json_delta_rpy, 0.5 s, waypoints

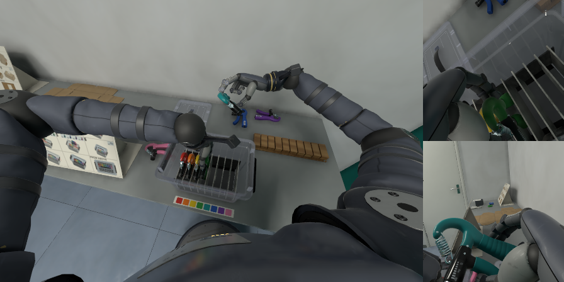R 506 -174 307, -29 77 -56, 70 57 42, 50, tips 15 13 124, 23 78 125, 7 79 125, -10 43 56, -22 42 51. L 372 -54 167, -23 12 -97, -86 43 26, 52, tips 15 -11 124, 24 -77 126, 6 -79 126, -10 -43 56, -22 -42 51. Base. Camera 122 -18 621, 57 -14 -81, -24 -97 0

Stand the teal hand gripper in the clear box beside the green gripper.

{"right": {"position": {"x": -0.1, "y": 0.1, "z": 0.3}, "grip": 0.37, "thumb": {"thumb_x": 0.7, "thumb_y": 19.9, "thumb_z": -3.0}, "index": {"index_x": -0.7, "index_y": -8.7, "index_z": -1.1}, "middle": {"middle_x": 0.3, "middle_y": -10.9, "middle_z": -2.7}, "ring": {"ring_x": -0.3, "ring_y": -0.6, "ring_z": 0.2}, "little": {"little_x": 0.4, "little_y": 0.0, "little_z": -0.1}}, "left": {"position": {"x": 4.6, "y": -2.0, "z": -35.5}, "rotation": {"roll": 0.1, "pitch": 0.5, "yaw": 0.0}, "grip": 0.38, "thumb": {"thumb_x": 1.5, "thumb_y": -21.0, "thumb_z": -3.0}, "index": {"index_x": -2.2, "index_y": 9.7, "index_z": -1.7}, "middle": {"middle_x": 0.9, "middle_y": 12.5, "middle_z": -3.0}, "ring": {"ring_x": -0.1, "ring_y": -0.2, "ring_z": -0.1}, "little": {"little_x": 0.4, "little_y": 0.0, "little_z": 0.0}}}
